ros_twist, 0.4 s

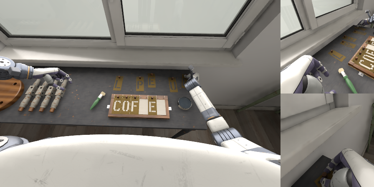R 681 -313 780, 67 29 -68, 39 -92 0, 1, tips 15 36 124, 16 61 125, 6 44 71, -10 40 63, -21 39 57. L 422 428 951, -22 -42 -88, -89 46 0, 21, tips 15 -21 124, 15 -72 125, 6 -43 74, -10 -41 66, -21 -40 59. Base. Head 4 60. Camera 117 5 1439, 50 4 -87, 7 -100 0

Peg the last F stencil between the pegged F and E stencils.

right_twist: {linear: {x: 0.000, y: 0.000, z: 0.043}, angular: {x: 0.00, y: 0.00, z: 0.00}}
right_gripper: {position: 0.000}
right_thumb: {thumb_x: 0.002, thumb_y: 0.003, thumb_z: 0.000}
right_index: {index_x: 0.000, index_y: 0.000, index_z: 0.000}
right_middle: {middle_x: 0.000, middle_y: 0.000, middle_z: -0.010}
right_ring: {ring_x: 0.000, ring_y: 0.000, ring_z: -0.007}
right_little: {little_x: -0.001, little_y: 0.001, little_z: -0.008}
left_twist: {linear: {x: 0.000, y: 0.000, z: 0.000}, angular: {x: 0.00, y: 0.00, z: 0.00}}
left_gripper: {position: 0.021}
left_thumb: {thumb_x: 0.000, thumb_y: 0.000, thumb_z: 0.000}
left_index: {index_x: 0.000, index_y: 0.000, index_z: 0.000}
left_middle: {middle_x: 0.000, middle_y: 0.000, middle_z: 0.000}
left_ring: {ring_x: 0.000, ring_y: 0.000, ring_z: 0.000}
left_little: {little_x: 0.000, little_y: 0.000, little_z: 0.000}
cmd_vel: {linear: {x: 0.000, y: 0.000}, angular: {z: 0.000}}
head: {pan: 0.00, tilt: 0.00}
